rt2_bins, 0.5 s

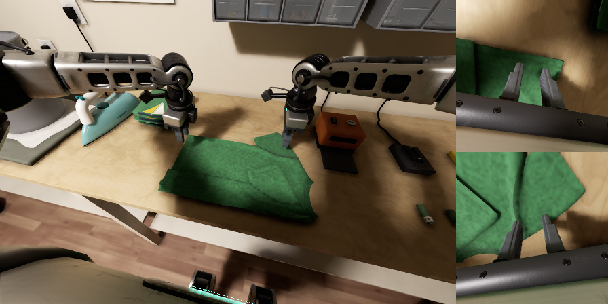R 514 -87 70, 3 -1 -100, 100 -1 3, 30. L 462 240 69, 3 16 -99, 100 -2 3, 27. Base. Head 12 49. Camera 116 16 427, 64 14 -76, 21 -98 0

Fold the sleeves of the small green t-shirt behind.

0 166 136 113 129 134 130 186 155 127 113 107 133 130 193 128 128 128 128 128
